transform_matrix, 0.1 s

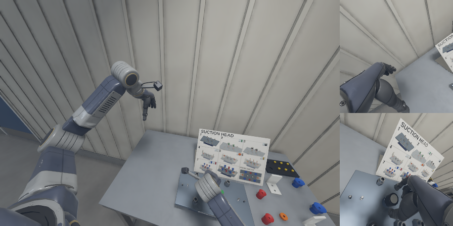R 452 -80 132, 1 1 -100, 93 -37 0, 35, tips 12 12 124, 17 82 126, 7 43 69, -10 42 59, -21 40 54. L 563 243 467, 0 0 -100, -100 0 0, 96, tips 15 12 123, 21 -106 124, 4 -106 125, -13 -107 122, -28 -104 102. Base. Camera 121 23 767, 82 21 -54, 25 -97 0
right matrix: 0.367 0.930 0.008 0.452 0.930 -0.367 0.009 -0.080 0.012 0.004 -1.000 0.132; gripper: 0.035; thumb: 0.012 0.012 0.124; index: 0.017 0.082 0.126; middle: 0.007 0.043 0.069; ring: -0.010 0.042 0.059; little: -0.021 0.040 0.054
left matrix: 0.000 -1.000 -0.003 0.563 -1.000 0.000 -0.001 0.243 0.001 0.003 -1.000 0.467; gripper: 0.096; thumb: 0.015 0.012 0.123; index: 0.021 -0.106 0.124; middle: 0.004 -0.106 0.125; ring: -0.013 -0.107 0.122; little: -0.028 -0.104 0.102
base: 0.000 0.000 0.000

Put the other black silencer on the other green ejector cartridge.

right matrix: 0.262 0.965 0.007 0.452 0.965 -0.262 0.010 -0.082 0.011 0.004 -1.000 0.174; thumb: 0.014 0.012 0.125; index: 0.015 0.081 0.126; middle: 0.007 0.043 0.074; ring: -0.010 0.040 0.063; little: -0.021 0.039 0.057
left matrix: 0.000 -1.000 -0.003 0.563 -1.000 0.000 0.000 0.243 0.000 0.003 -1.000 0.467
